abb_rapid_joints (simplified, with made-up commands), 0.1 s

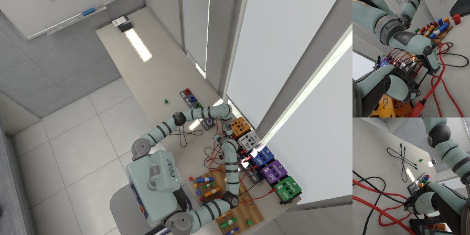R joints 84 25 -44 81 103 -87 -16, 569 73 85, 25 5 -97, -18 98 0, 0, tips 13 36 105, 18 41 105, 4 42 105. L joints 88 34 -39 56 132 -109 -27, 631 78 99, 0 -1 -100, 15 99 -1, 5, tips 14 -29 104, 18 -47 105, 4 -47 106. Torso joints 142. Base. Camera 186 -268 1509, 15 40 -90, 86 -50 -8
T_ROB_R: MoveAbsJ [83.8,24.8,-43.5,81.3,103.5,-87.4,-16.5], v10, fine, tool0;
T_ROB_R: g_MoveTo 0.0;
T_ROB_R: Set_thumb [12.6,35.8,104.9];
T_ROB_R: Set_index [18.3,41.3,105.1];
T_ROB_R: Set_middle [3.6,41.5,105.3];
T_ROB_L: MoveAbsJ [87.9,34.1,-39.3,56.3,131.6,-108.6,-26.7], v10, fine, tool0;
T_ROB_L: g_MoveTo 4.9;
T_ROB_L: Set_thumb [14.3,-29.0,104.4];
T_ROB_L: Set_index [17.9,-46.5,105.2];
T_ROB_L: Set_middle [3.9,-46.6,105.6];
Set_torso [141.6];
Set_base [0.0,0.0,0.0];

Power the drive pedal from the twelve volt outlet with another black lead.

T_ROB_R: MoveAbsJ [84.2,24.5,-43.4,80.3,103.8,-87.5,-17.0], v40, fine, tool0;
T_ROB_R: Set_thumb [14.7,53.2,98.1];
T_ROB_R: Set_index [16.1,31.0,101.3];
T_ROB_R: Set_middle [4.2,36.4,102.8];
T_ROB_L: MoveAbsJ [89.3,32.9,-39.3,52.6,131.8,-109.9,-28.8], v150, fine, tool0;
T_ROB_L: g_MoveTo 0.0;
T_ROB_L: Set_thumb [14.2,-44.3,98.7];
T_ROB_L: Set_index [17.0,-36.0,101.1];
T_ROB_L: Set_middle [4.1,-40.8,102.7];
Set_base [-0.1,0.0,0.0];
